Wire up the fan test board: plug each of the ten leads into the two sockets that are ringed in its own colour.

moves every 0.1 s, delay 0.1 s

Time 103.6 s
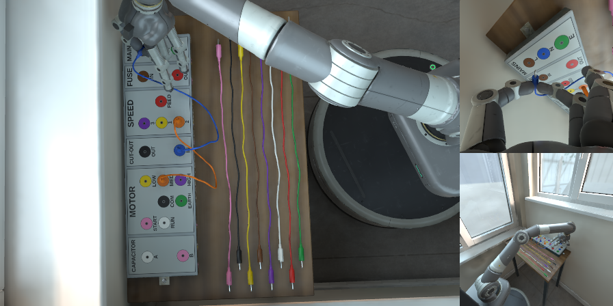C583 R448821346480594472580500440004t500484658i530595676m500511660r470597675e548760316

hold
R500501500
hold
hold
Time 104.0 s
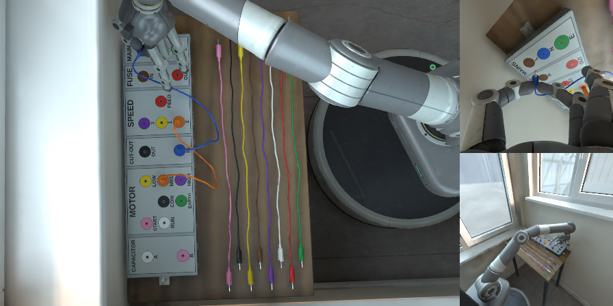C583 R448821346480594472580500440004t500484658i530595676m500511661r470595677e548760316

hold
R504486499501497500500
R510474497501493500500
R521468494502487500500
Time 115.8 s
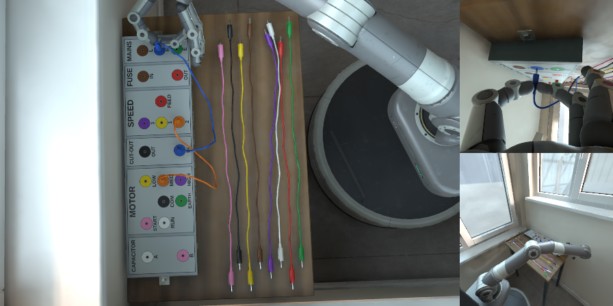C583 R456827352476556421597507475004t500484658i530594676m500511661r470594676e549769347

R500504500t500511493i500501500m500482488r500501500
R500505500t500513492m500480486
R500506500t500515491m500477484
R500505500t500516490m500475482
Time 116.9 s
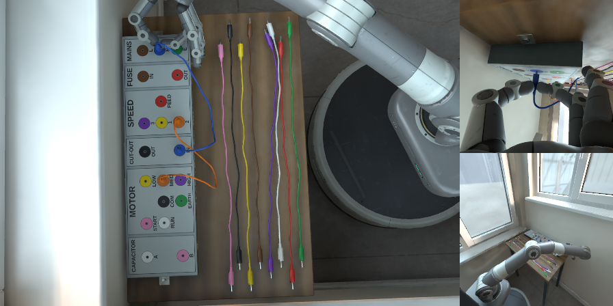C583 R456829352475556421597507475004t500484659i530595676m500511661r470595676e549769347

hold
Rt500512493m500481488
Rt500502499m500496498
Rt500499500m500501500
Rt500497500m500503500
Rt500496500m500504500
Rt500495500i500502499m500506500r500502499
Rt500499500i500515492m500504500r500515492
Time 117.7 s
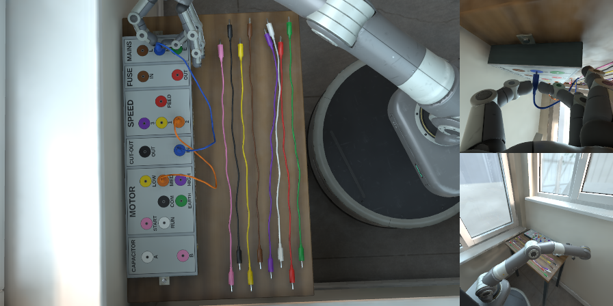C583 R456829352475556421597507475009t500481659i530595676m500514661r470595676e549769347

Rt500501499i500520489r500520489
R500500499501500498500i500520488r500520488
R500499498504500493500i500516489r500516489
R499499497506499490500i500511491r500511491
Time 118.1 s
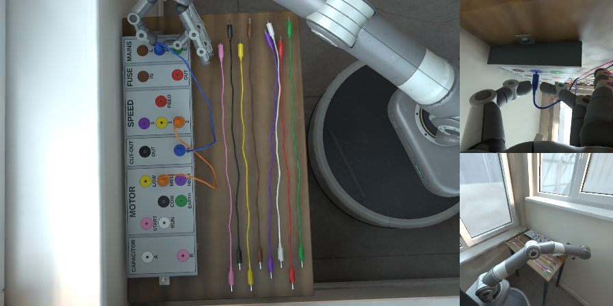C583 R456829352477557422597505475012t500481658i530615665m500517661r470615665e549769346

R499498496506499488500
R499496497506500488500m500500499
R499495496506500488500
R499496496505500490500
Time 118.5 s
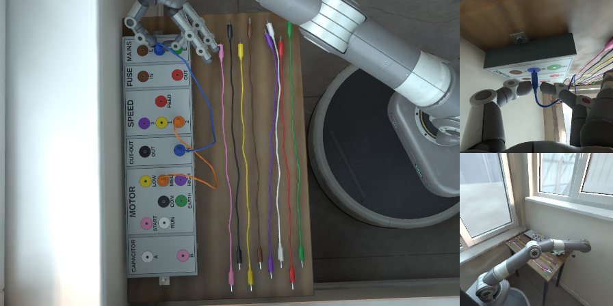C583 R456827350490569428596488475012t500481658i530624658m500517660r470624658e545775345

R499499498
hold
hold
hold
Rt500505500i500501499m500495500r500501499
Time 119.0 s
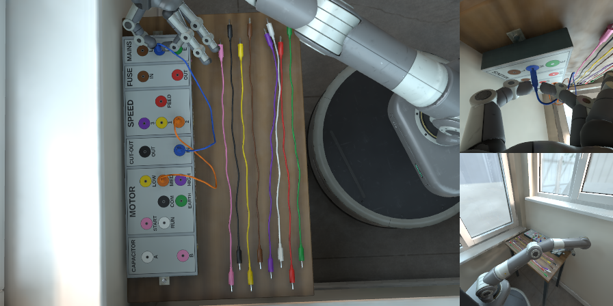C583 R456827350493571430596484475012t500481658i530624657m500517660r470624658e544776344

hold
Rt500499500
Rt500498500m500495500
Rt500506497i500498502m500490495r500498502
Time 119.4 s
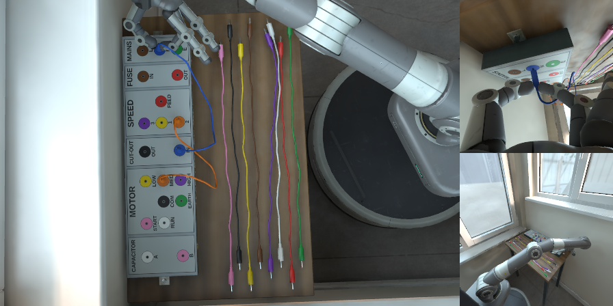C583 R456827350493571430596484475006t500483658i530625657m500513660r470625657e544776345

Rt500515491i500493506m500479486r500493506
Rt500523485m500470475
Rt500524485i500492506m500468475r500492506
Ri500492506r500492506
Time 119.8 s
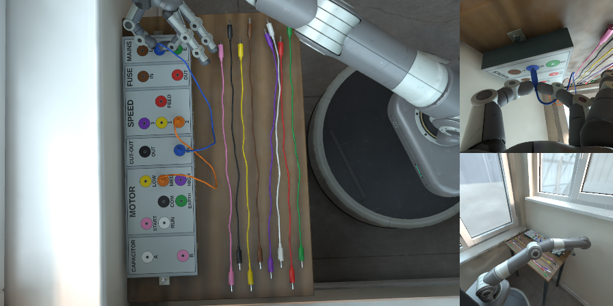C583 R456827350493571430596485475005t500483658i530620661m500511660r470620661e544776345

R501501499t500524484i500492506m500467474r500492506
R501503499i500492505r500492505
R501505499t500524484i500492505m500466473r500492505
R501507499500500499500i500492505r500492505
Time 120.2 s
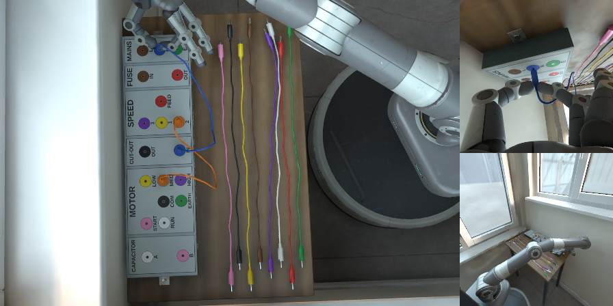C583 R456827350493571430596485475005t500484658i530611668m500512661r470611668e544776344

R500509499i500492505r500492505
R500511499i500492505r500492505
R501513500
R501515500
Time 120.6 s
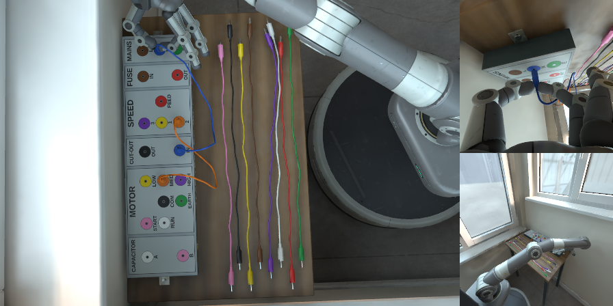C583 R456828349493571430596485475004t500484658i530601673m500512661r470601673e544777344

R501515499
R501515499
hold
hold
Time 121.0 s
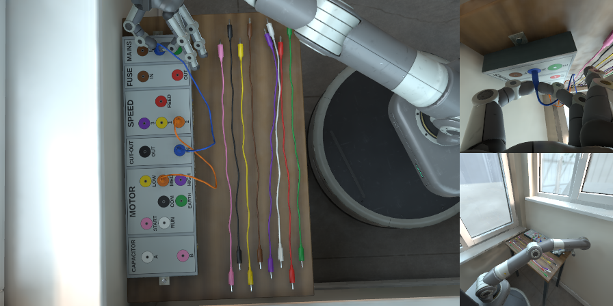C583 R455829350492571430596486475004t500484658i530598675m500512661r470598675e543777344

R501508500
R502501500t500518488m500473481
R502500499t500507497m500489495
Rt500499500m500501500
Rt500498500m500502500
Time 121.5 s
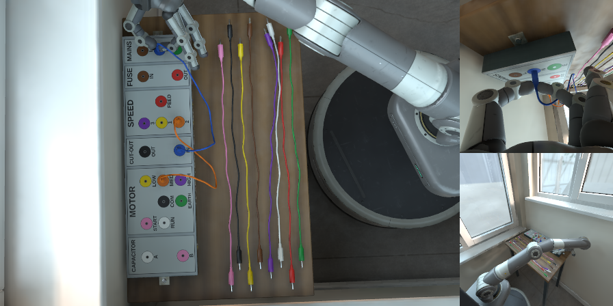C583 R456829350493571430596485475004t500484659i530598675m500511661r470598675e543777344

R501501499t500497499m500504500
Rt500496499m500505500
Rt500496499i500513492m500505500r500513492
Ri500516490r500516490
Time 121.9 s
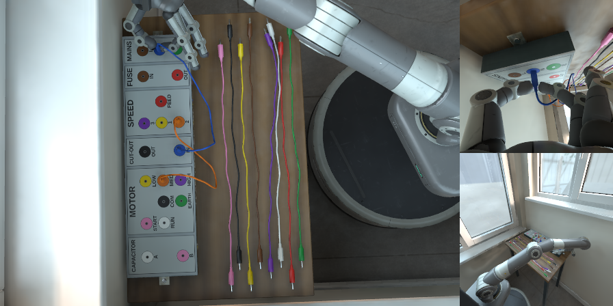C583 R456829350493571430596484475012t500480658i530598675m500515661r470598675e543777344

Rt500501500i500516490r500516490
Ri500515489m500501499r500515489
R501499501t500501500i500511491m500501499r500511491
R505492507i500508493r500508493
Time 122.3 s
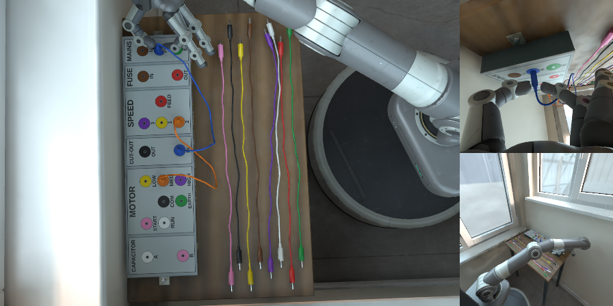C583 R456829350493571430596484475015t500479658i530616664m500518661r470616664e543777344

R510484513m500501500r500505496
R513479517i500503498
R514477516501499500500
R515476514507497503500
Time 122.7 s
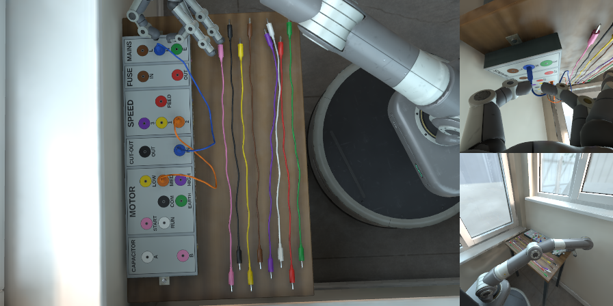C583 R460823354493571430596484475015t500479658i530624657m500518660r470625657e546775347

R516476509515495506500
R517477501522493508500
R518481495526491509500
R520487492528489508500
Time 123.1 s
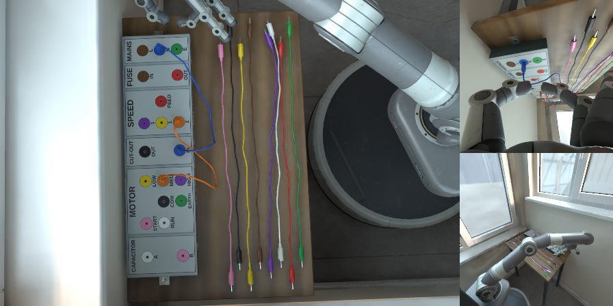C583 R466813359491583445598497480015t500479658i530625657m500518660r470625657e553760339

R521492491528489506500
R520497491528489505500
R520500490529488504500
R520502490530488502500
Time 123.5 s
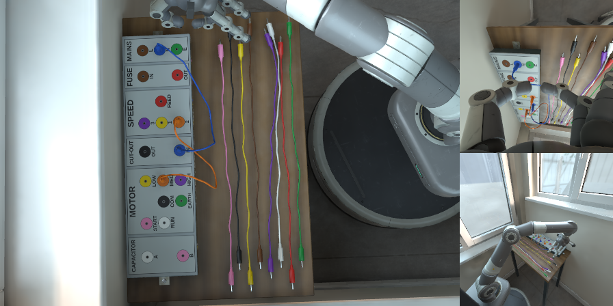C583 R475810356487597480599513499015t500479658i530625657m500518660r470625657e569740318

R520504490530488500500
R519509491530488498500
R517514491531488496500
R514520491531489495500
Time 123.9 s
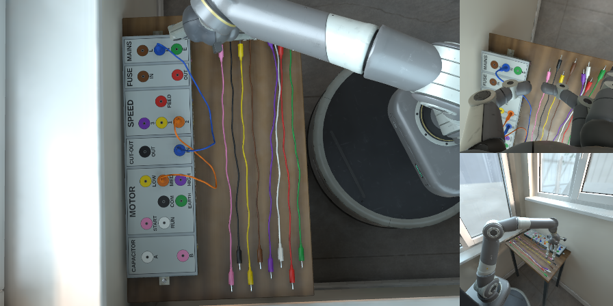C583 R485813353485595526596508526016t500479658i530625657m500519660r470625657e589730303

R511525492529490494500e507500479
R510531493523492495500
R509536495516495496500
R506531497508498497500
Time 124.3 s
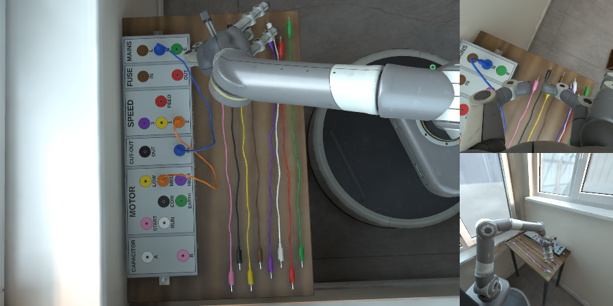C583 R490822351485582555592491539016t500479658i530625657m500519660r470625657e591730296

R502522499503500499500
R501512500
hold
hold
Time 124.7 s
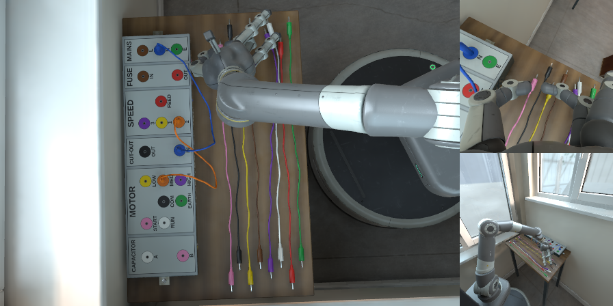C583 R492832350486578561591486539016t500479658i530625657m500519660r470625657e587732291

hold
R500507500497500499500
R500516500494501498500
R500521501495501498500
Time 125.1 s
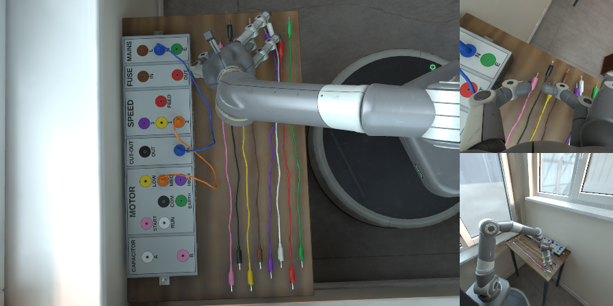C583 R492835350487580559591486539016t500479658i530625657m500519660r470625657e587733292

R500521500
R501517500499500499500
R500512500
R500506500
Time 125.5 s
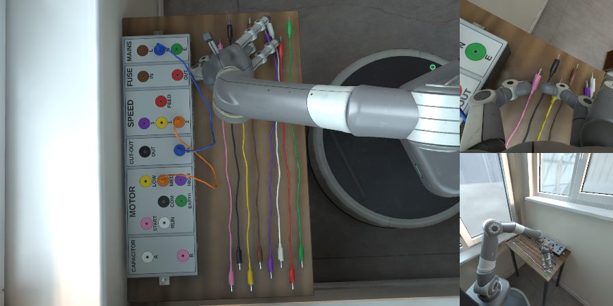C583 R492843351489582556591486539016t500479658i530625657m500519660r470625657e582735291

R500502499
Rt500503501m500496500
Rt500504501m500495500
hold
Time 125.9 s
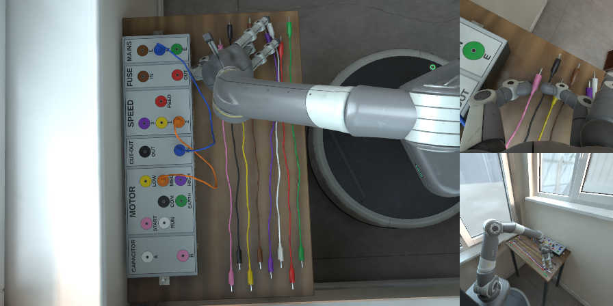C583 R492844350489582556591486539013t500481657i530625657m500517660r470625656e581735291

Rt500504500m500495500
Rt500499500m500499499
Rt500501499i500498502m500495497r500498502
R500501500i500496503r500496503
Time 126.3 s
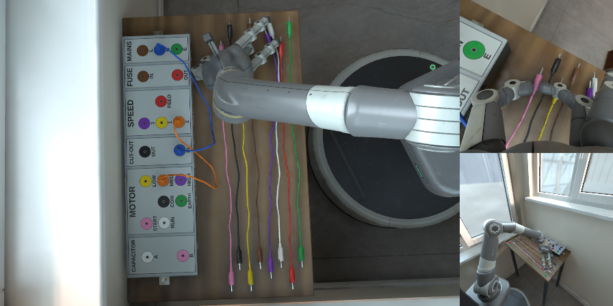C583 R492844350489582556591486539008t500483658i530625657m500515660r470625656e581735291

R500495500t500502499m500495498r500495504
R500489500i500497503
R500482500t500503499i500495504m500496499r500493506
R500479500i500493506m500495498r500493505
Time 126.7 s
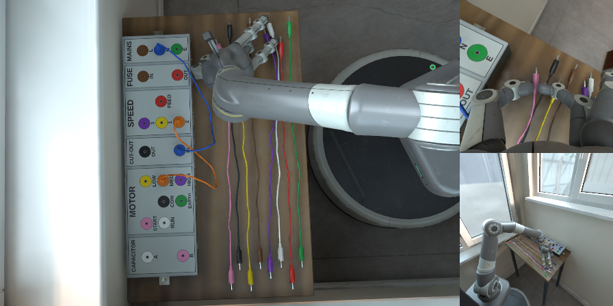C583 R492841350489582556591486539005t500483657i530621660m500512659r470621660e582735292

R500480500t500504498i500493505r500492506
R500484500t500505498i500492506m500493497r500492506
R500489500i500493505r500492505
R500494500t500506497i500492505m500492496r500492505
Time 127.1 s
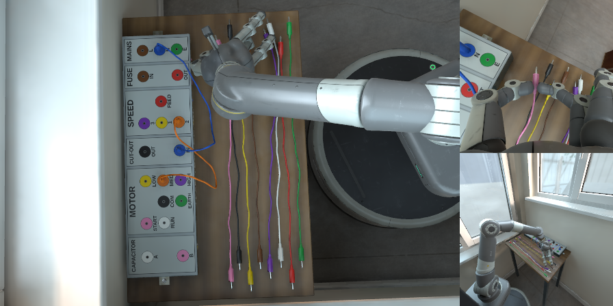C583 R492832350489582556591486539004t500484658i530612667m500511659r470612667e586732293

Ri500493504r500492505
Ri500494503r500492505
Ri500494503r500492505
Ri500494503r500494503
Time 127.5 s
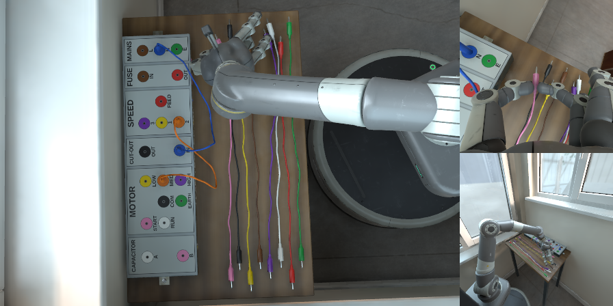C583 R492832350489582556591486539004t500484658i530604672m500511659r470602673e587732294

R499498500499500500500t500507496i500494503m500490495r500497501
R497490499494501500500t500509495i500495502m500487493
R495482498488503501500i500496502r500498500
R493476498481504501500t500510495m500485492r500498501
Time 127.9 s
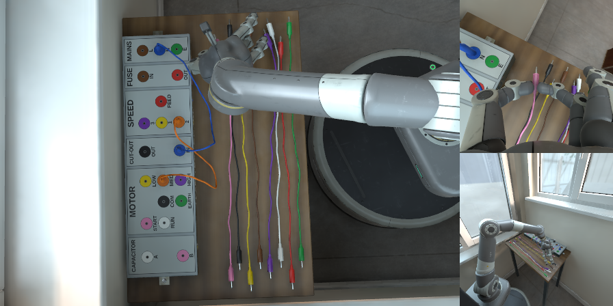C583 R491828350489587549592490538004t500484658i530596675m500511660r470597675e588731297

R492473497476504500500t500511494i500499500m500485491
R491472498473505499500t500512493i500501499m500484490r500501500
R491472497470506499500i500503498m500483490r500503498
R491475497470505498500t500513492i500505498m500482490r500504498
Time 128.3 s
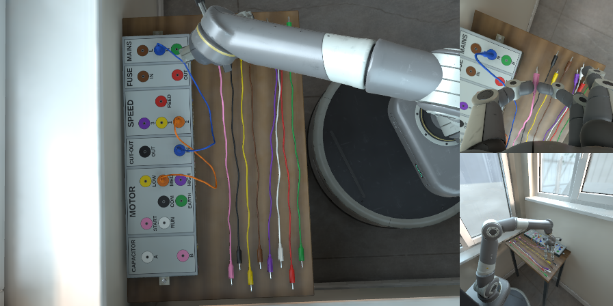C583 R487817348492598518594501533004t500484659i530596676m500511660r470596676e586731304

R491478497472505497500i500505498m500482489r500505497
R487482494471505496500t500514491i500505498m500481488r500505498
R484485492470506496500m500480488
R481491490470506495500t500515490m500480487
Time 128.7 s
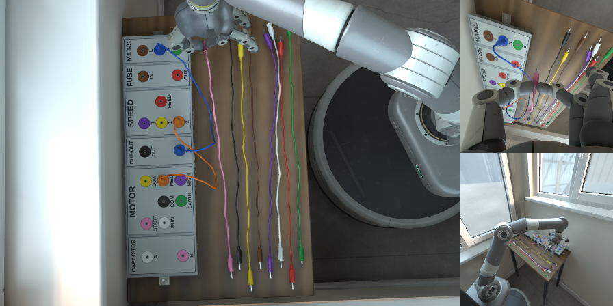C583 R483808344497597476597509523004t500484659i530602673m500511660r470602673e574737314

R481495486470505494500
R484499481471505493500t500516489i500499500m500479486r500499500
R490501474472504493500
R496502463476503494500m500477485r500498501
